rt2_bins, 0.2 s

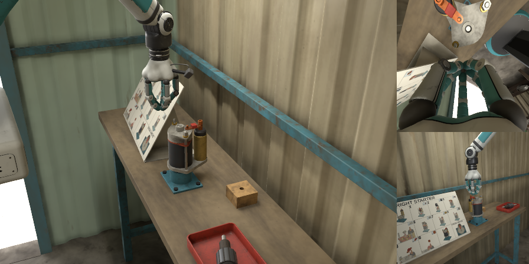R 592 269 251, -1 0 -100, -94 33 1, 9, tips 0 -11 146, 12 -4 146, 8 11 146, -8 10 147, -11 -4 146. Camera 132 -825 757, 42 78 -45, 88 -47 0

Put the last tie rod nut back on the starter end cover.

0 146 118 125 128 126 192 255 128 128 128 128 128 128 128 128 128 128 128 128 128 128 128
